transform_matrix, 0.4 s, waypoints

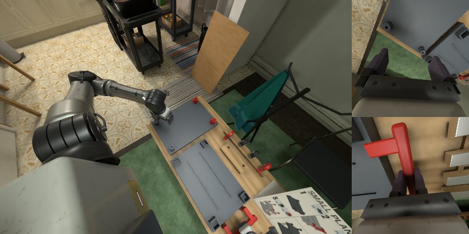R 357 -332 74, 17 1 -98, 1 -100 0, 21. L 287 340 265, 8 -2 -100, 47 -88 6, 94. Base. Head 58 64. Camera 193 53 872, 23 37 -90, 85 -53 0
right matrix: 0.985 0.012 0.175 0.357 0.011 -1.000 0.005 -0.332 0.175 -0.003 -0.985 0.074; gripper: 0.021
left matrix: 0.880 0.469 0.081 0.287 0.472 -0.881 -0.024 0.340 0.060 0.059 -0.996 0.265; gripper: 0.094
base: 0.000 0.000 0.000
head: 1.014 1.118

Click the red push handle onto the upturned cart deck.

right matrix: 0.984 0.011 0.177 0.357 0.013 -1.000 -0.007 -0.333 0.177 0.009 -0.984 0.069; gripper: 0.000
